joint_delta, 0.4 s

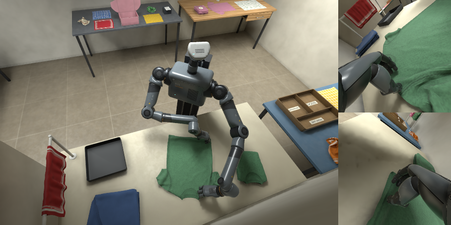R joints 46 12 -85 108 50 -56 -6, 240 218 30, -1 -1 -100, -33 94 -1, 39, tips 17 19 124, 26 75 125, 6 75 125, -15 76 121. L joints 39 51 -36 62 99 -69 -72, 616 341 29, 0 0 -100, -31 95 0, 39, tips 17 -19 123, 26 -75 124, 6 -75 124, -15 -75 121. Torso joints 689. Base. Camera 938 152 1252, -56 -19 -81, -36 93 4

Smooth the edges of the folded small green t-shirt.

R494499493492493510496500t500500500i500500501m500500500r500500500 L500491498486496505490501t500500500i500500500m500500500r500500500 B500500500
